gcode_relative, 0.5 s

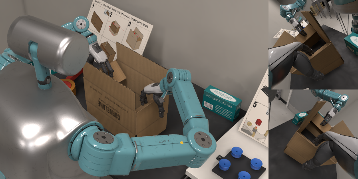R 481 -26 963, -1 0 -100, 1 100 0, 82, tips 15 -2 124, 21 94 125, 4 94 126. L 469 280 963, 0 0 -100, -11 99 0, 82, tips 15 2 124, 21 -95 126, 5 -95 126. Base. Camera -334 -808 1984, 52 57 -64, 74 -68 0

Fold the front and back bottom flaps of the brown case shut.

T1 G91 G1 X-0.1 Y10.2 Z107.6 A0.0 B0.0 C0.0 S83.1
T1 M100 (index) 0.1 1.5 -0.5
T1 M100 (middle) 1.1 3.5 -1.1
T2 G91 G1 X-0.2 Y-9.6 Z108.2 A0.0 B0.0 C0.0 S82.8
T2 M100 (index) 0.0 -0.9 0.7
T2 M100 (middle) -0.1 -3.5 -1.0
